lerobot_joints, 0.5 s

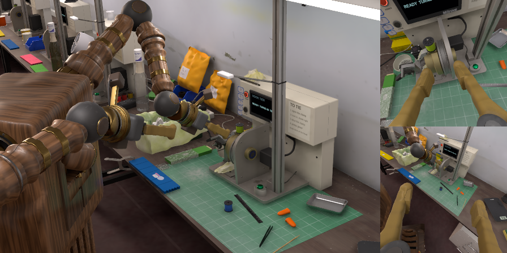R joints 131 64 75 140 121 25 1, 330 -55 433, 23 88 -41, 95 -29 -9, 100. L joints 149 56 2 141 29 75 137, 405 431 204, 61 51 -60, 67 -74 6, 36. Torso joints 324. Camera 636 -1054 881, -19 90 -40, 98 19 -6
{"right_j1.pos": 131.2, "right_j2.pos": 64.2, "right_j3.pos": 74.5, "right_j4.pos": 139.6, "right_j5.pos": 121.4, "right_j6.pos": 25.3, "right_j7.pos": 0.8, "right_grip.pos": 100, "left_j1.pos": 148.9, "left_j2.pos": 56.2, "left_j3.pos": 2.2, "left_j4.pos": 141.2, "left_j5.pos": 29.0, "left_j6.pos": 74.6, "left_j7.pos": 137.1, "left_grip.pos": 36, "t1.pos": 323.9}

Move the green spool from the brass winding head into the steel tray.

{"right_j1.pos": 131.2, "right_j2.pos": 64.2, "right_j3.pos": 74.5, "right_j4.pos": 139.6, "right_j5.pos": 121.4, "right_j6.pos": 25.3, "right_j7.pos": 0.8, "right_grip.pos": 100, "left_j1.pos": 134.4, "left_j2.pos": 52.6, "left_j3.pos": 4.7, "left_j4.pos": 138.1, "left_j5.pos": 16.4, "left_j6.pos": 92.3, "left_j7.pos": 146.6, "left_grip.pos": 36, "t1.pos": 323.9}
